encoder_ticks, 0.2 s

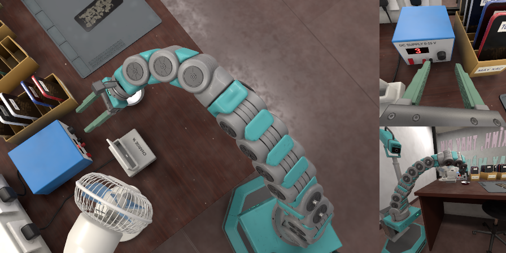R joints -23 13 2 11 50 27 110, 602 473 814, -4 83 -56, 100 1 -6, 50. Torso joints 199. Camera 295 320 1694, 18 -10 -98, -44 -90 1
1784,2198,2073,2168,2620,2353,3304,50,199

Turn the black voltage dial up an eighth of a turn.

1802,2197,2078,2154,2607,2373,3330,50,199
